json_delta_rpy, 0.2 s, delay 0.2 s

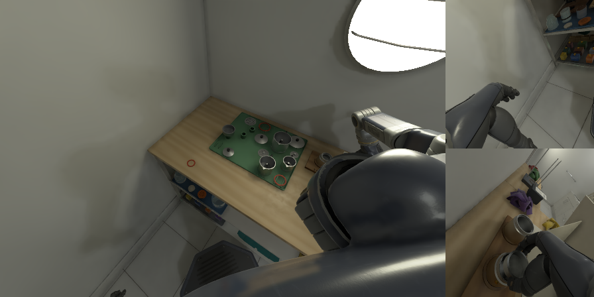R 176 -721 903, -2 5 -100, -91 -42 0, 46, tips 15 15 124, 24 76 125, 6 75 125, -10 41 58, -22 41 53. L 139 363 633, 0 0 -100, -100 -10 0, 96, tips 15 12 123, 21 -106 124, 4 -106 125, -13 -107 122, -28 -104 102. Base. Camera 98 -32 1496, 55 -25 -80, -41 -91 0

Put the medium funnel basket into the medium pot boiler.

{"right": {"position": {"x": -0.3, "y": 0.3, "z": -2.4}, "grip": 0.32}}
